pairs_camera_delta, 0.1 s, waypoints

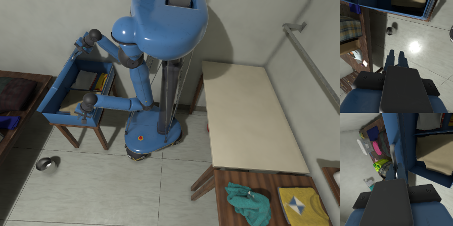R -639 -408 1148, -81 31 49, 58 49 65, 10. L -559 30 1059, -59 45 67, 81 37 46, 14. Base. Camera 1215, 10 -58 -81

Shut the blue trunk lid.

R: position x=+27 y=+17 z=+22 rotation rx=+0.1 ry=+0.1 rz=+0.0 grip=-2 | L: position x=-1 y=+0 z=+1 rotation rx=+0.0 ry=+0.1 rz=-0.1 | base forward=+0 left=+1 turn_left=+0.0
